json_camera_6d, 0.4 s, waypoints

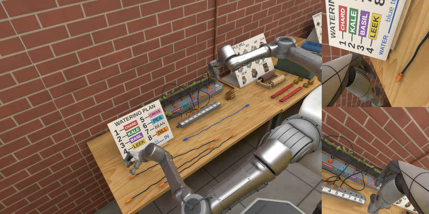R 340 -189 1301, 19 75 63, -33 -56 76, 12, tips 16 31 122, 18 71 124, 7 47 80, -11 43 71. L -173 340 1109, -49 84 23, 48 48 -73, 12, tips 16 -31 122, 18 -70 124, 7 -47 80, -11 -44 71. Base. Camera 1003, -12 -79 -60
{"right": {"position": [0.340, -0.189, 1.301], "rotation": [-0.922, 0.360, -0.143, -0.335, -0.557, 0.760], "gripper": 0.012, "thumb": [0.016, 0.031, 0.122], "index": [0.018, 0.071, 0.124], "middle": [0.007, 0.047, 0.080], "ring": [-0.011, 0.043, 0.071]}, "left": {"position": [-0.173, 0.340, 1.109], "rotation": [0.727, 0.248, 0.640, 0.480, 0.483, -0.732], "gripper": 0.012, "thumb": [0.016, -0.031, 0.122], "index": [0.018, -0.070, 0.124], "middle": [0.007, -0.047, 0.080], "ring": [-0.011, -0.044, 0.071]}, "base": [0.000, 0.000, 0.000]}

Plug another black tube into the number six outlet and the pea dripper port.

{"right": {"position": [0.264, -0.135, 1.185], "rotation": [-0.898, 0.430, -0.094, -0.344, -0.554, 0.758], "gripper": 0.012, "thumb": [0.016, 0.030, 0.122], "index": [0.018, 0.071, 0.124], "middle": [0.007, 0.047, 0.080], "ring": [-0.011, 0.043, 0.071]}, "left": {"position": [-0.172, 0.343, 1.115], "rotation": [0.727, 0.248, 0.640, 0.480, 0.483, -0.732], "gripper": 0.012, "thumb": [0.016, -0.031, 0.122], "index": [0.018, -0.070, 0.124], "middle": [0.007, -0.048, 0.080], "ring": [-0.011, -0.044, 0.071]}, "base": [0.000, 0.000, 0.000]}
